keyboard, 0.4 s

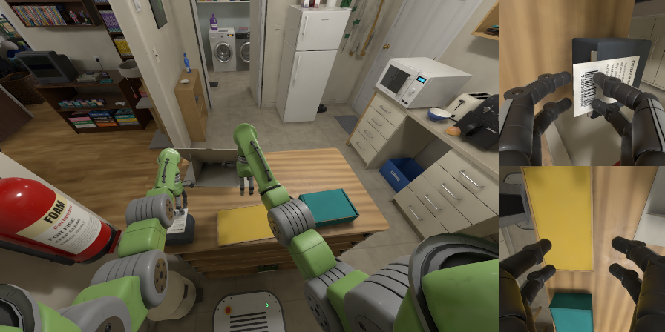R -16 604 422, -1 99 -13, -12 12 99, 70, tips 18 -43 147, 18 43 147, -18 43 146, -18 -43 147. L -331 731 371, 5 87 -49, 9 -49 -87, 24, tips 18 20 147, 18 -20 146, -18 -20 146, -18 20 146. Base. Head -6 48. Camera 1674, 0 75 66, 100 0 0

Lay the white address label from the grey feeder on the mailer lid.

L> r3 s5 x12 thumb 0 -8 0 index 0 6 0 middle 0 6 0 ring 0 -6 0
